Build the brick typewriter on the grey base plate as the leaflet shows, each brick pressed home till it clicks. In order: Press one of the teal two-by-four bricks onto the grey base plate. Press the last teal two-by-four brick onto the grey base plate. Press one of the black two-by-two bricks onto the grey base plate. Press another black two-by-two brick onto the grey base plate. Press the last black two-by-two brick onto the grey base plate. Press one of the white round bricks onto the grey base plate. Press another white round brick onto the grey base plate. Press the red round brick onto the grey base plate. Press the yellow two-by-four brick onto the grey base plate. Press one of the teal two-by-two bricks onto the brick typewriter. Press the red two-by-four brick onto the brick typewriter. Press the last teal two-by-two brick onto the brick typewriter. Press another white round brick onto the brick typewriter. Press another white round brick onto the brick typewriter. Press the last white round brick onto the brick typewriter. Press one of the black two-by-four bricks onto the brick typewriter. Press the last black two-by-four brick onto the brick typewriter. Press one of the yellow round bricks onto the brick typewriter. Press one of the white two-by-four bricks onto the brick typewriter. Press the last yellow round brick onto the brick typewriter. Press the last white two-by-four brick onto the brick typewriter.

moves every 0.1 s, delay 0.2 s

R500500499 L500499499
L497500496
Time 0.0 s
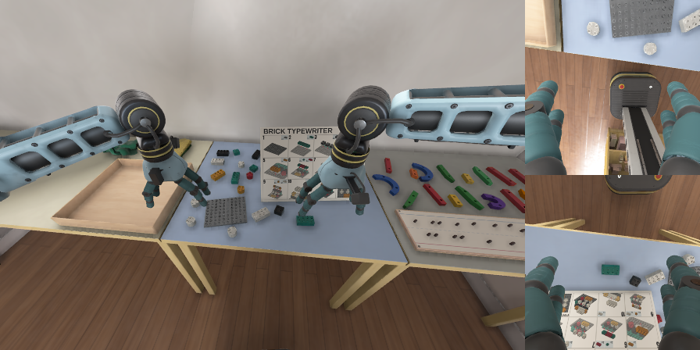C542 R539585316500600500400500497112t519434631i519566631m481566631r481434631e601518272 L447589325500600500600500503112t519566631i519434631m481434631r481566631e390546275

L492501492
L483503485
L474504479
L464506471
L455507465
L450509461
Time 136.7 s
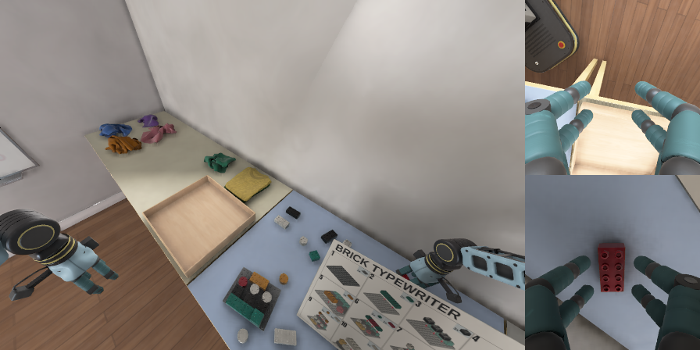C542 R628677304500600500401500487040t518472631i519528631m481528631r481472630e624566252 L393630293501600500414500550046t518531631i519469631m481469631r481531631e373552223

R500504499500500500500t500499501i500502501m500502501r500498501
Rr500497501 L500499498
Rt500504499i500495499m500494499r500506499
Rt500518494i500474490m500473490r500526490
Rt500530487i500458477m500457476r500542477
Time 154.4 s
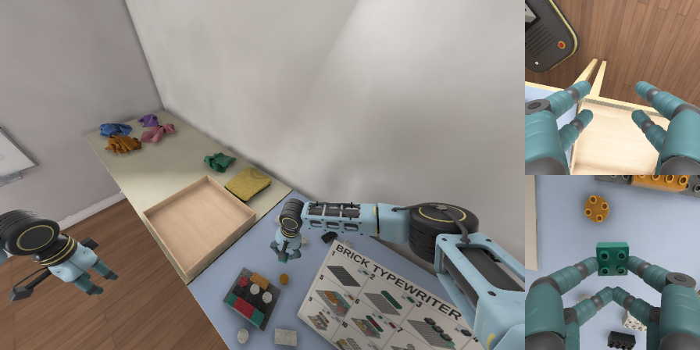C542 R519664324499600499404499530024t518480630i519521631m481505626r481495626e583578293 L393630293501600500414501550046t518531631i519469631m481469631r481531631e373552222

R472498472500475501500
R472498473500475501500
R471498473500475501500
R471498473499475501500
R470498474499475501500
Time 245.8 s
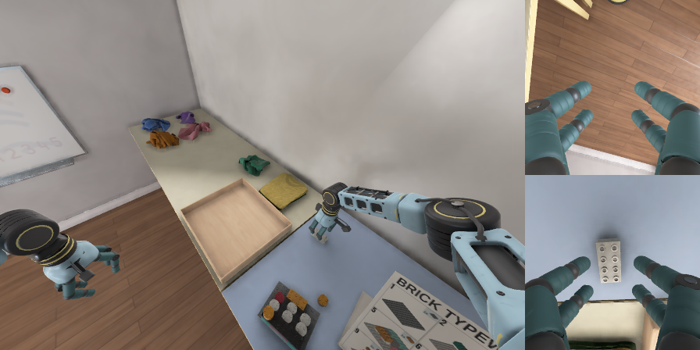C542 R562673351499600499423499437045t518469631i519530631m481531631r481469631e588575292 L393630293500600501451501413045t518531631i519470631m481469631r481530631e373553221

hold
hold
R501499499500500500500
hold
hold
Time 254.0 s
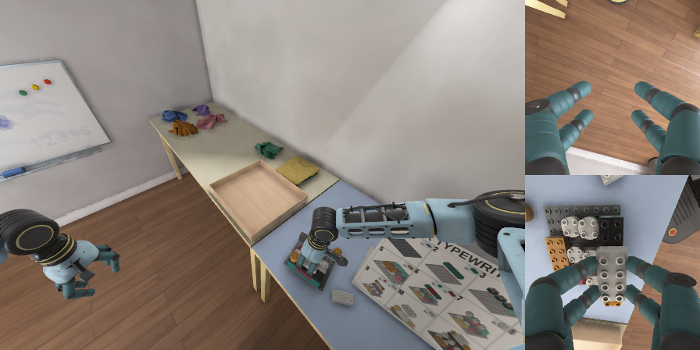C542 R540658313500600499439499421025t519479630i519520630m481520630r481479630e600564288 L393630293500600501451501413045t518531631i519470631m481469631r481530631e373553222

R499508500
R500506500
R500505500
hold
hold
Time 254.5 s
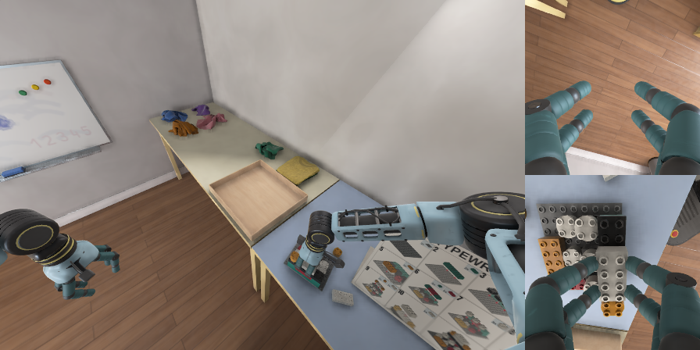C542 R539663314500600499439499421025t519479630i519520630m481520630r481479630e598566288 L393630293500600501451501413045t518531631i519470631m481469631r481530631e373553221

R501501499
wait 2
R501505499
R501508499
R501512499
R501515499
Rt500529485r500543472
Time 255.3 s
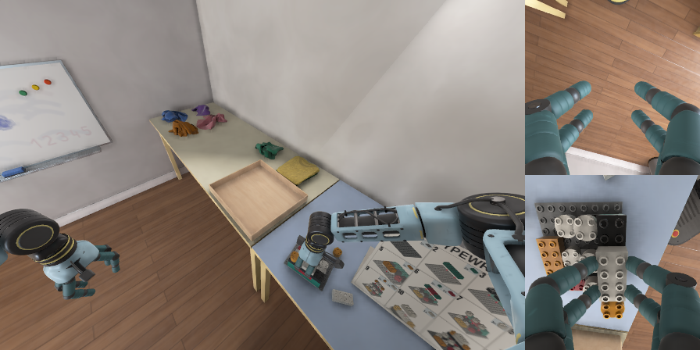C542 R539664314500600500439500421025t519479630i519520630m481520630r481479630e598567289 L393630293500600501451501413045t518531631i519470631m481469631r481530631e373553222

hold
hold
hold
R501506499t500516494i500476489m500475489r500525489e497500502
R501500499t500500501i500499500m500499500r500499500
R501498500t500498500i500502500m500502500r500498500
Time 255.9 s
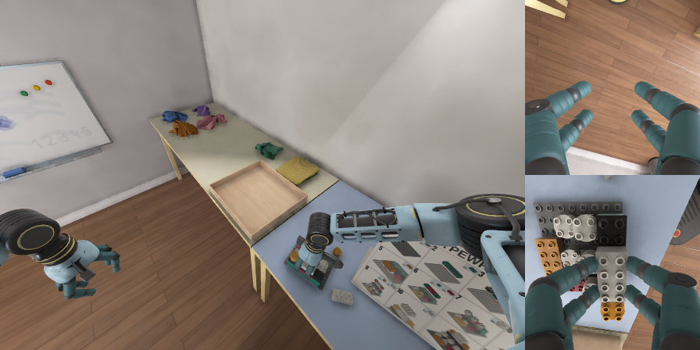C542 R539664315500600500439500421025t519479629i519520630m481520630r481479630e598567290 L393630293501600501451501413045t518531631i519470631m481469631r481530631e373553223

R501496500t500499500i500501500m500501500r500499500
R501489499500501500500t500498500i500502500m500502500r500498500
R501482499500502500500t500495500i500506500m500506500r500494500
R503478500500507500500t500492500i500508500m500509500r500492500
R505480501500513500500t500494501i500507501
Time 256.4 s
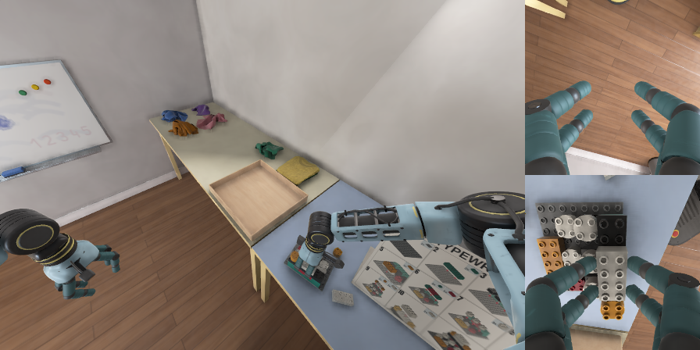C542 R539661314500600499439500421032t519475630i519524630m481524631r481475630e599565288 L393630293500600501451501413045t518531631i519470631m481469631r481530631e373553221

R511486504500519500500m500504501r500496501
R516491507500522500500
R520496509500523500500
R522499510500524500500
R522501510500524500500
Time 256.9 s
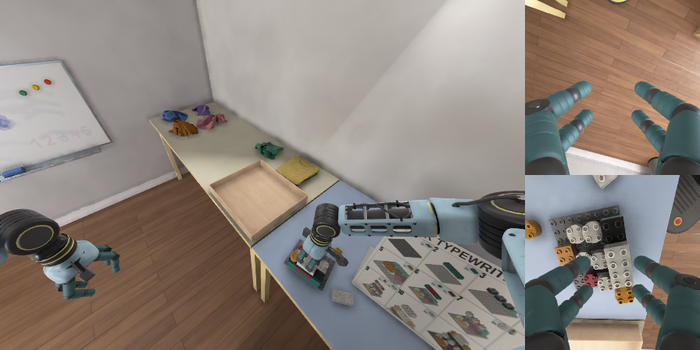C542 R544656317500600499419500441045t519469631i519531631m481531631r481469631e603563286 L393630293500600501451501413045t518531631i519470631m481469631r481530631e373553221

R522502510500525500500e507498494
R522503510500525500500
R522503511500524500500
R521506510500524500500
R519509511500524499500
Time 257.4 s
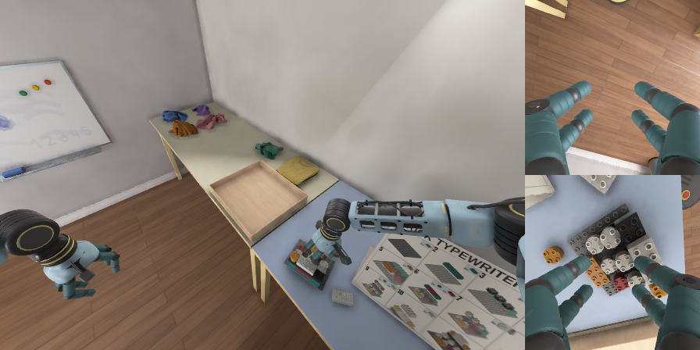C542 R552657321500600499405499469045t519469631i519531631m481531632r481469631e606563283 L393630293500600501451501413045t518531631i519470631m481469631r481530631e373553222

R517512511501524499500
R516514511501524499500
R514516510501524500500
R514516510500525500500
R514516509500525500500
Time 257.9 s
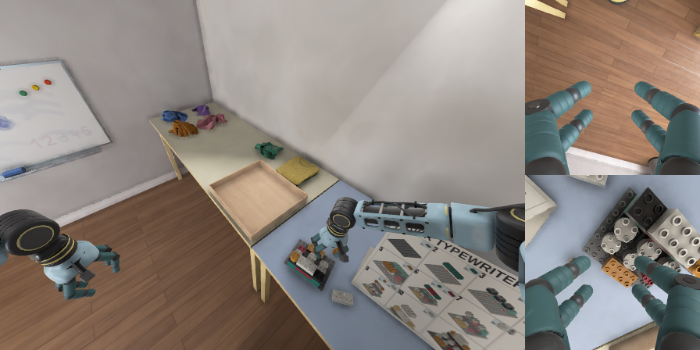C542 R559662325500600499400500502045t519469631i519531631m481531632r481469631e607566282 L393630293500600501451501413045t518531631i519470631m481469631r481530631e373553222

R515515509500525500500
R517514509501524500500
R519512509501524500500e499504500
R521510508501524500500
R521508508501524500500
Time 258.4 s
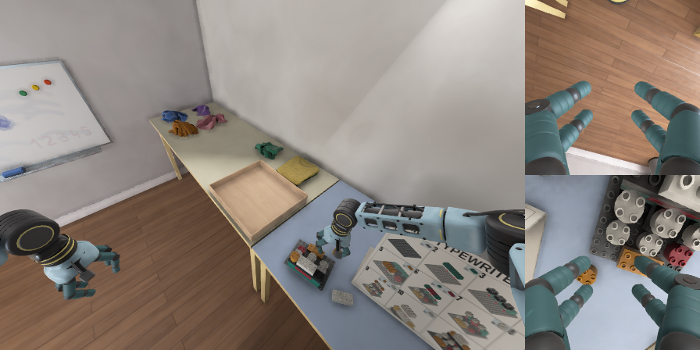C542 R565668329500600499407500537045t519469631i519531631m481531632r481469631e606569281 L393630293500600501451501413045t518531631i519470631m481469631r481530631e373553222

R522507508500524500500
R522507508500524500500
R522507507500524500500
R521507507500524500500
R519507506501522499500
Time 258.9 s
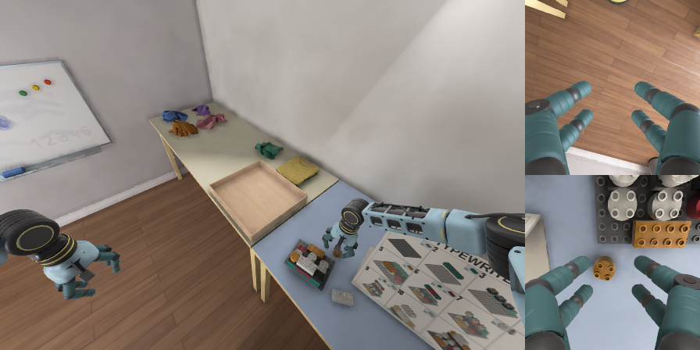C542 R574671333499600499425500566045t519469631i519531631m481531632r481469631e606571281 L393630293500600501451501413045t518531631i519470631m481469631r481530631e373553221

R515507505501519500500
R511506503501514500500
R507505502500510500500
R504504500
hold
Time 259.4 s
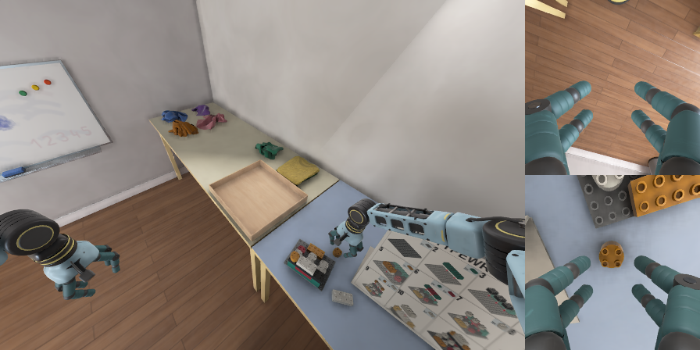C542 R579674335499600500444500583045t519469631i519531631m481531632r481469631e606573280 L393630293500600501451501413045t518531631i519470631m481469631r481530631e373553221

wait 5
R499499499
hold
hold
hold
R501506499
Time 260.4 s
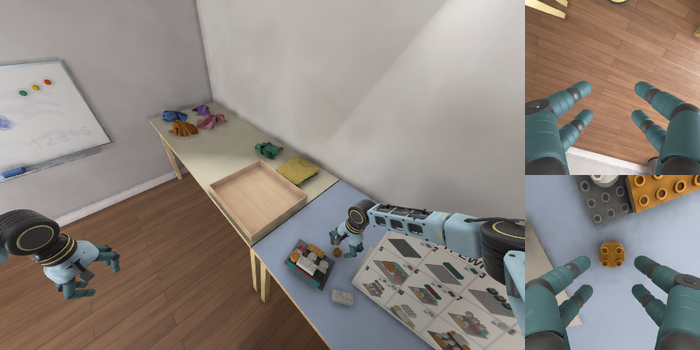C542 R580675335500600500445500584045t519469631i519531631m481531632r481469631e606573280 L393630293500600501451501413045t518531631i519470631m481469631r481530631e373553221

R501512499501500499500t500504500i500496500m500496500r500504500
R501515499t500507499i500489498m500489498r500511498
R501513500t500503500i500497500m500497500r500504500e492505506
R500509499t500508498i500487497m500486497r500513497
Rt500499501i500503501m500503501r500498501
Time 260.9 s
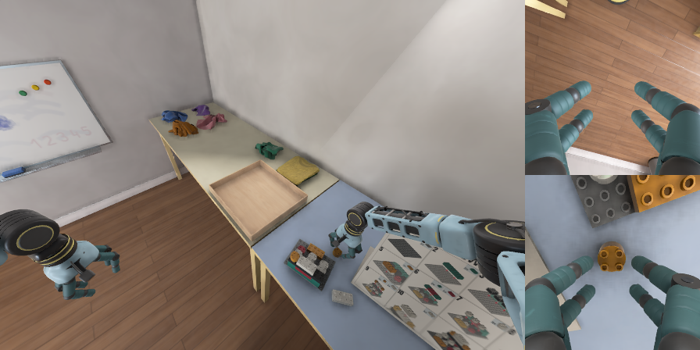C542 R580679335501600500445500584034t519474631i519525631m481525631r481475631e604575281 L393630293500600501451501413045t518531631i519470631m481469631r481530631e373553221

Rm500503500
Rt500498501i500502501m500499501r500502501
Rt500512497i500482495m500481494r500518495
R501500499t500525490i500463483m500463482r500536483
Rt500502500i500499500m500499500r500501500
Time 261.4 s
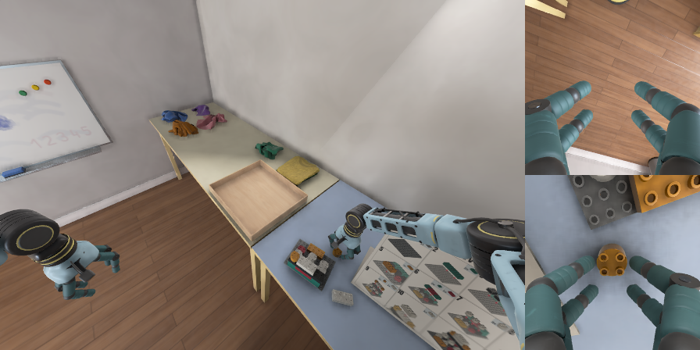C542 R580680335501600500445500584027t519478631i519521630m481516629r481484630e603575282 L393630293500600501451501413045t518531631i519470631m481469631r481530631e373553221

Rt500510497i500484495m500494498r500507498
Rt499520492i500470485m500485492r500516491
R500500499t499528487i500460476m500472481r500529480
Rt500529485i500457472m500472479r500528479
Rt500531484i500455469m500471478r500529477
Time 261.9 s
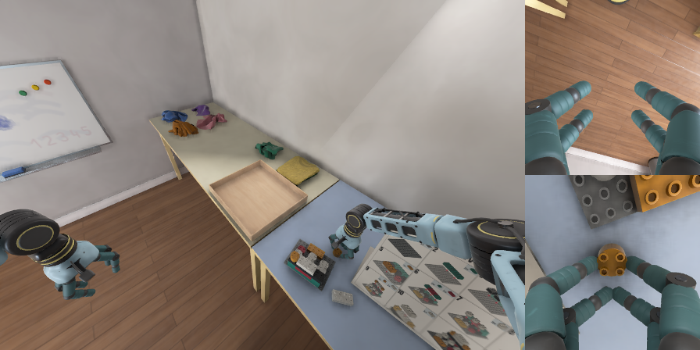C542 R580680335501600500445500584025t518479630i519520630m481505626r481495626e603575282 L393630293500600501451501413045t518531631i519470631m481469631r481530631e373553221

hold
Rt500530485
hold
hold
R500493499
R500486499
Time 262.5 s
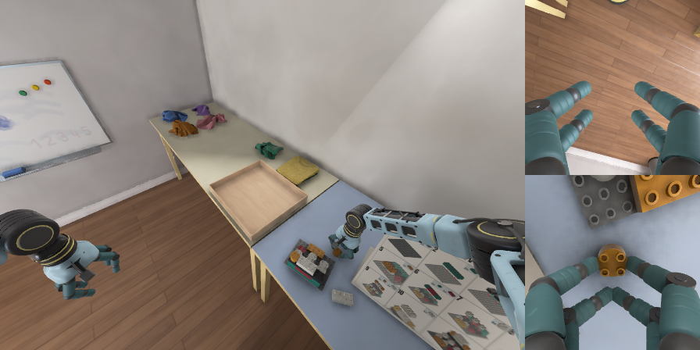C542 R580680335501600500445500584024t519480629i519520630m481504625r481495626e603575282 L393630293500600501451501413045t518531631i519470631m481469631r481530631e373553221

R498481497500503500500
R496481494500507500500
R492481489500513500500
R490480486500517500500
R487478483500521500500
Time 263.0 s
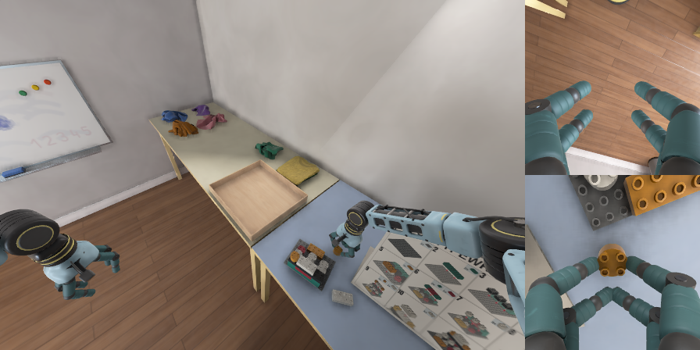C542 R578673333501600500453500588024t519480629i519520630m481504625r481495626e606572280 L393630293500600501451501413045t518531631i519470631m481469631r481530631e373553221

R486476482500523500500
R485475481501524500500
R484476480500524500500
R483477480500524500500
R483479479500524500500
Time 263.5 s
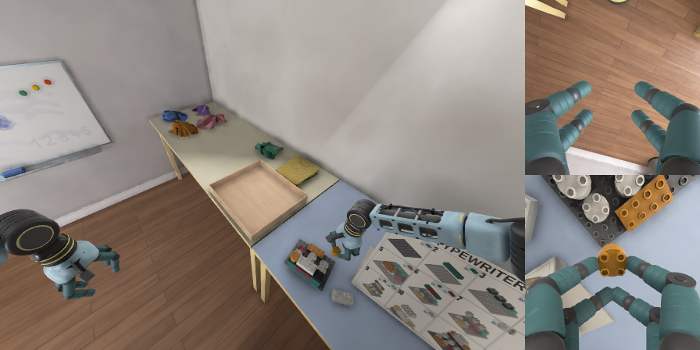C542 R573664327501600501480499598024t519480629i519520630m481504625r481495626e611567276 L393630293500600501451501413045t518531631i519470631m481469631r481530631e373553222

R482481478500524500500e506493494
R481484477501524500500e505494495
R479487476500524500500e503496497
R478489475500524501500e502497498
R478490475500524501500
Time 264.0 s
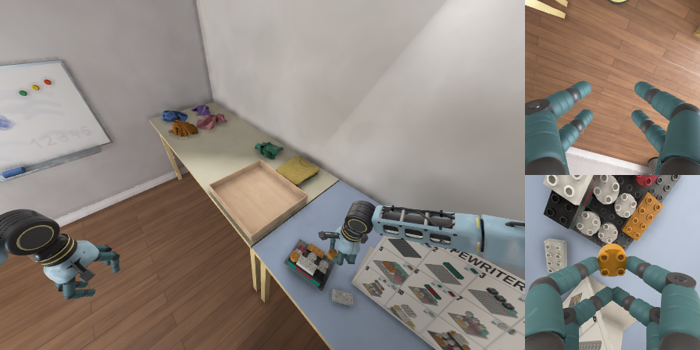C542 R564656318502600501517498599024t519480629i519520630m481504625r481495626e614564273 L393630293500600501451501413045t518531631i519470631m481469631r481530631e373553222

R478491475501524501500
R479494475501523500500i499455468
R480497475500523500500
R483502477500521500500
R488507481500518500500
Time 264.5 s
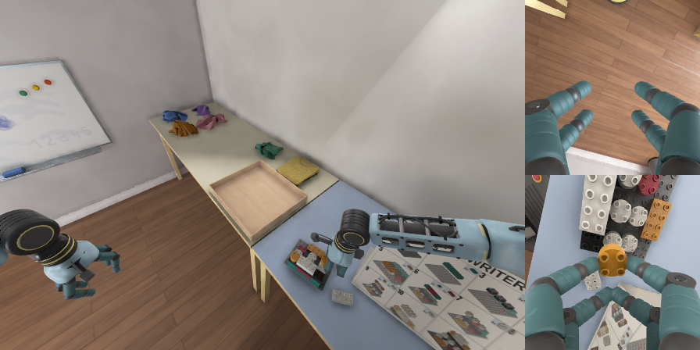C542 R555654308502600502548497588024t519480629i519520630m481504625r481495626e614565273 L393630293500600501451501413045t518531631i519470631m481469631r481530631e373553222

R493510486500514500500
R496509491500509501500
R498506495500505501500
hold
R500501499500501500500
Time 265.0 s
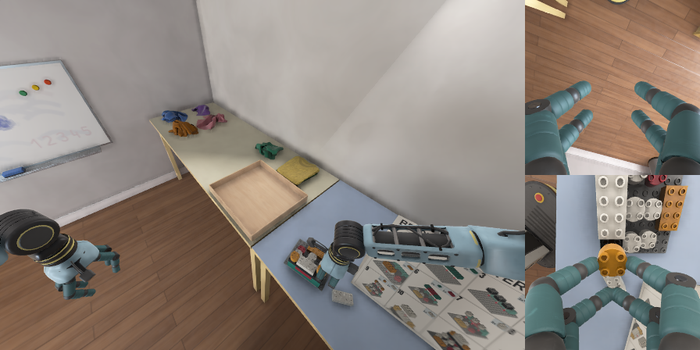C542 R553657303502600501562498579024t519480629i519520630m481504625r481495626e613567273 L393630293500600501451501413045t518531631i519470631m481469631r481530631e373553222

hold
hold
Rt500530486i499454468
R501502499i499454468
R502507499501500501500i499454468
R502511499i499455468
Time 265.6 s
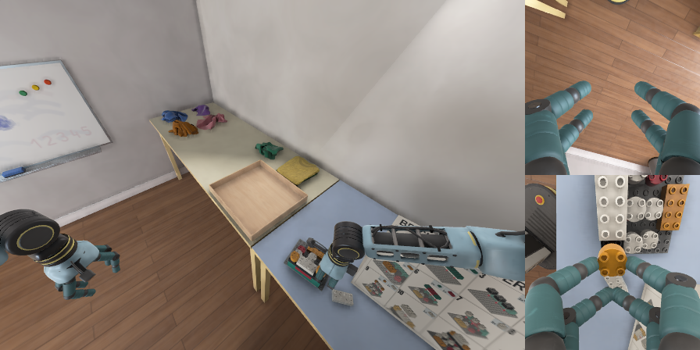C542 R552657303502600501562498578024t519480630i519520630m481504625r481495626e613568274 L393630293500600501451501413045t518531631i519470631m481469631r481530631e373553222

R502513499i499455467
R501512500i499455467
R500510500i499455467
R499507500i499455467
R500505500i499455467
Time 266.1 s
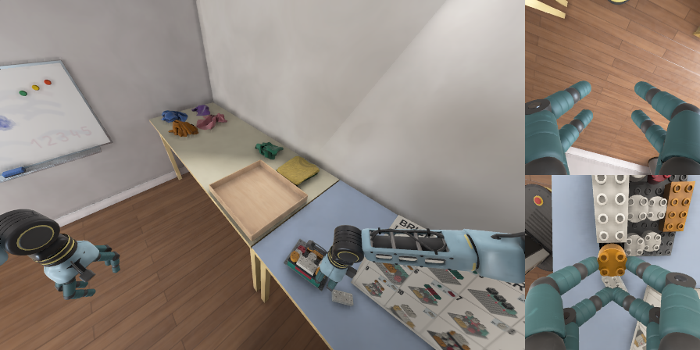C542 R553662303502600502562498578024t519480630i519520630m481504625r481495626e612570274 L393630293500600501451501413045t518531631i519470631m481469631r481530631e373553222

R500504500i499455467
Ri499455467
Ri498455468
Ri498455468
Ri498455468
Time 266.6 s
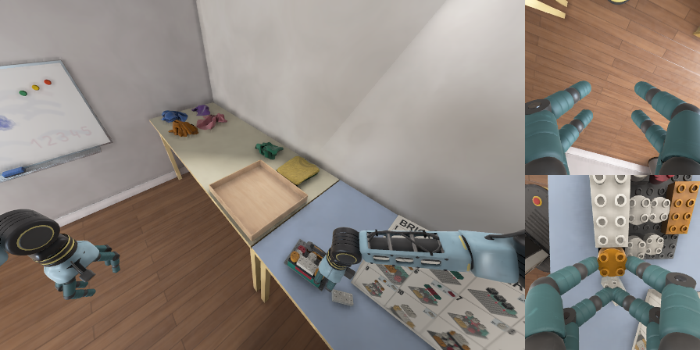C542 R553664304501600502562497578024t518480630i519520630m481504625r481495626e612570274 L393630293500600501451501413045t518531631i519470631m481469631r481530631e373553222

Ri498455467
Ri498455467
R501504499i498455467
R501506499i498455467e497500504
R501509499i498455468
R501510499i498455468
Ri498455468
Rt500531484i500455470
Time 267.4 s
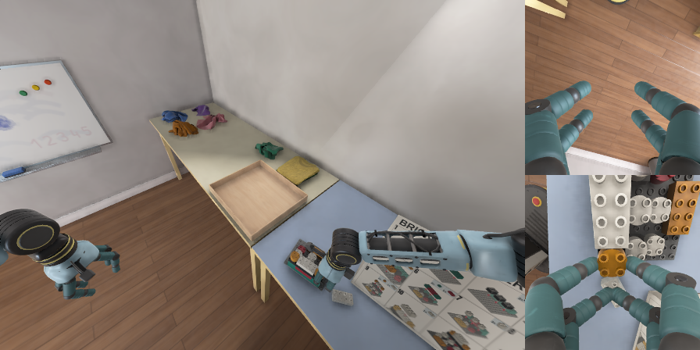C542 R553664304501600503562497578024t518480630i519520630m481504625r481495626e612570275 L393630293500600501451501413045t518531631i519470631m481469631r481530631e373553222

R501508499
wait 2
R501503499t500516494i500474489m500484491r500516491
R501499499t500499500i500499500m500501500r500501500
R501498499499500499500t500498500i500502500m500502500r500498500
R501496499t500496500i500504500m500504500r500496500
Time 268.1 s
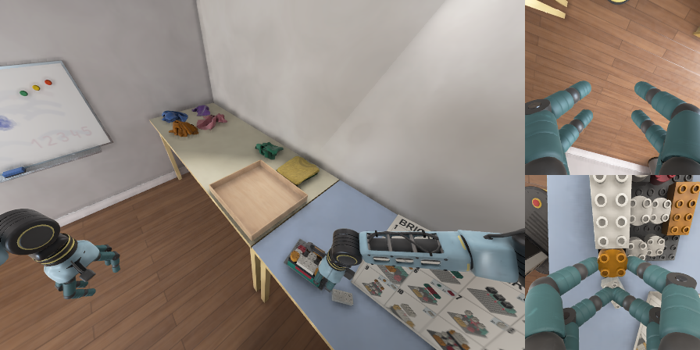C542 R553664304501600503562497578026t518479629i519521630m481505626r481494626e612570275 L393630293500600501451501413045t518531631i519470631m481469631r481530631e373553222

R500490499t500492501i500508500m500514502r500485502
R501483498t500497501i500503500m500511503r500489503
R506481496500497500500t500493501i500506500m500518504r500482503
R513483494500494500500t500497501m500514503r500486503
R522488491499490500500m500512502
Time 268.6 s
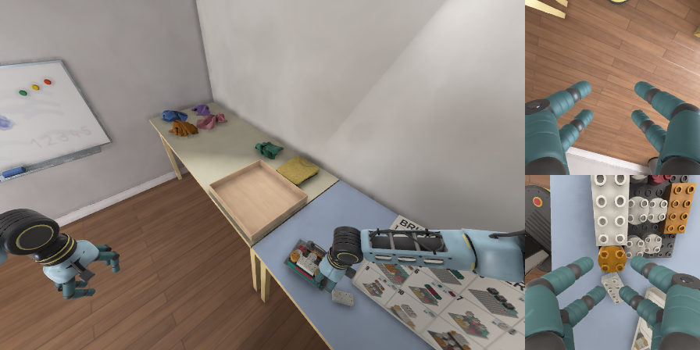C542 R553660303501600503562497579039t518472630i519527631m481518629r481481629e613568273 L393630293500600501451501413045t518531631i519470631m481469631r481530631e373553222

R529495488499488500500r500493501
R532503486499486500500m500504501
R531511484499485500500
R525521482499484500500
R518530482499484500500m500501500
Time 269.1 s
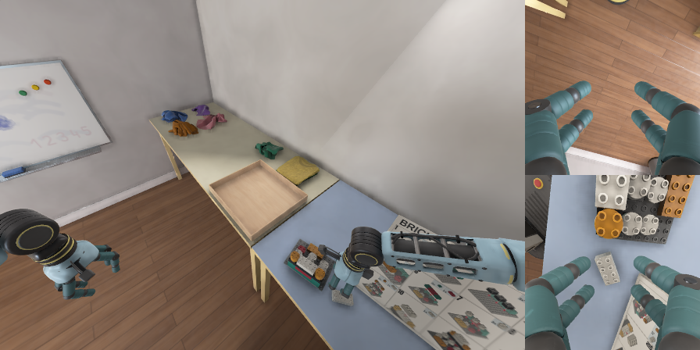C542 R563658299500600502548498588045t518469631i519530631m481530631r481470631e620565264 L393630293500600501451501413045t518531631i519470631m481469631r481530631e373553222

R511534486499484500500e497507503
R507534490499486500500
R503528494499488500500
R502522497500491500500
R500513498
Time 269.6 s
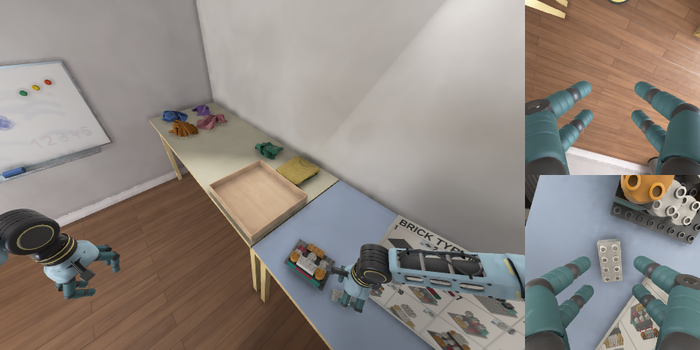C542 R568672294500600500527500596045t518469631i519530631m481531631r481470631e619568263 L393630293500600501451501413045t518531631i519470631m481469631r481530631e373553222

hold
hold
hold
R501506500
R501513500t500504500i500497501m500496500r500503501
R501516500t500507499i500490499m500489498r500510499
